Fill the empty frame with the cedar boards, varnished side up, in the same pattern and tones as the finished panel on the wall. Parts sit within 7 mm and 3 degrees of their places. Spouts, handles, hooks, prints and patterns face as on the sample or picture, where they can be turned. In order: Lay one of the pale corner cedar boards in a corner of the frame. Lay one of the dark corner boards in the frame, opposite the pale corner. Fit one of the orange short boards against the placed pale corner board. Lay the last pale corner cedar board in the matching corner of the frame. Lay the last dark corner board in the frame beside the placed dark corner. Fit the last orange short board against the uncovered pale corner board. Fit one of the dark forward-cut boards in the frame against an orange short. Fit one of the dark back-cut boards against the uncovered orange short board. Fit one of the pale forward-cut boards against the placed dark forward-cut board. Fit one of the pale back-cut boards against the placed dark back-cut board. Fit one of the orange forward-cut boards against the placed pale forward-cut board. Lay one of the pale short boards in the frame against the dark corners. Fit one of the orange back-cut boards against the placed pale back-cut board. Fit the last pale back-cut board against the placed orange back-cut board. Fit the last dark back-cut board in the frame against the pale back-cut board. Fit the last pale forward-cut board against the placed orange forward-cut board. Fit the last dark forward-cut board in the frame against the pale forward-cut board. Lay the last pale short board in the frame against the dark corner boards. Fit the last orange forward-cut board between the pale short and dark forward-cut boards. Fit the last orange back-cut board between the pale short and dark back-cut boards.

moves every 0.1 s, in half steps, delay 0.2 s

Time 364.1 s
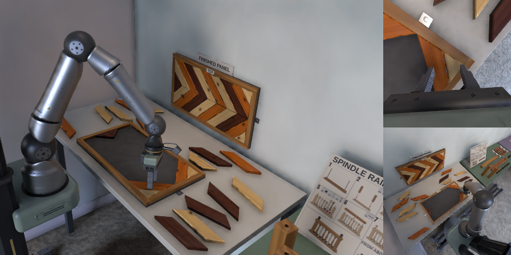C529 R481711511497599487478487403053e419590531

R555502392509550496500
R554506393508550494500
R549514400507546493500
R544518414506540491500
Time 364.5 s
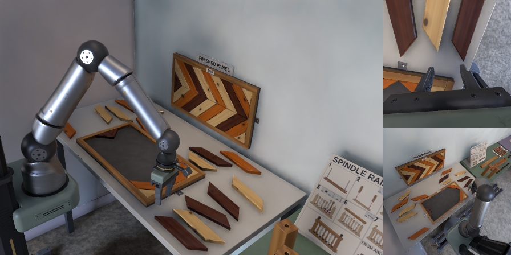C529 R493711488497600496443495418053e433596523

R530518440504526495500
R515516468501514497500
R506510491
R501504497
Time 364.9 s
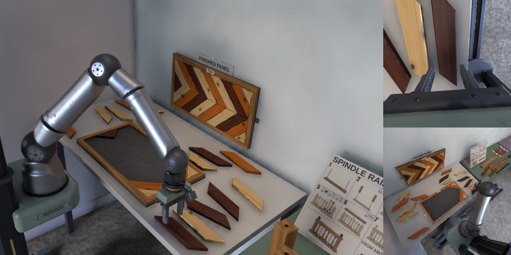C529 R500715474500600500426500432053e441602516

R500500500500500500500
hold
R500502500
R500512500
R500524500
